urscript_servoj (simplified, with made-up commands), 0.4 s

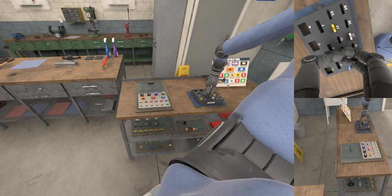R joints 9 123 -48 105 -48 24 -28, 370 -868 66, -3 2 -100, -56 83 3, 0, tips 0 -11 159, 15 9 161, -15 5 159. Torso joints 647. Base. Head -37 40. Camera 120 -61 612, 61 -46 -65, -61 -80 0
servoj([0.1559, 2.1549, -0.8442, 1.8365, -0.8305, 0.4137, -0.4809])
rq_move(255)
set_thumb([0.000, -0.011, 0.159])
set_index([0.015, 0.009, 0.161])
set_middle([-0.015, 0.005, 0.159])
set_torso([0.647])
set_base([0.000, 0.000, 0.0000])
set_head([-0.6502, 0.7003])

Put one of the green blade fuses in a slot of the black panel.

servoj([0.1559, 2.1519, -0.8472, 1.8369, -0.8283, 0.4093, -0.4806])
set_thumb([0.000, -0.008, 0.157])
set_index([0.015, 0.004, 0.159])
set_base([0.000, 0.000, -0.0001])
set_head([-0.6477, 0.7006])
